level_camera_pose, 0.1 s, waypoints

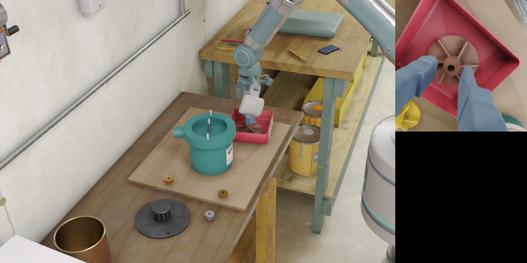R 117 948 1486, 1 100 0, 12 0 -99, 34. Base. Camera 1017, -4 55 83, 100 6 0
R529737621501600500512500401034 B500500500

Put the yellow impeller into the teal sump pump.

R517729626501600500484500401034
